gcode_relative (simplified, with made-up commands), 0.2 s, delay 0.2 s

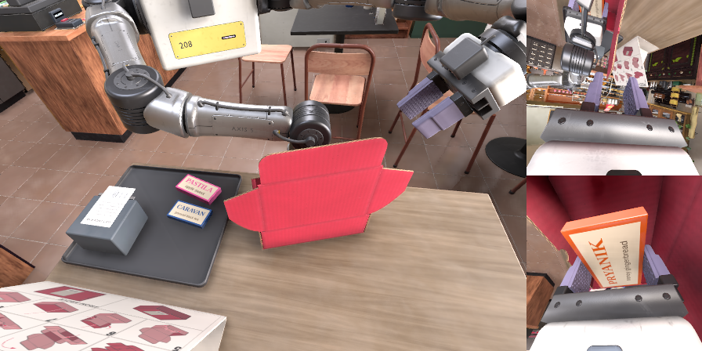R 538 116 960, -1 -11 -99, 100 -10 0, 78. L 646 256 1194, -10 -70 -71, 99 -9 -5, 35. Camera 917 -16 1434, -68 10 -72, 23 97 -8

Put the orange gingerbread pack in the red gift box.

T1 G91 G1 X0.2 Y-0.3 Z-25.3 A0.0 B0.0 C0.0 S76.6
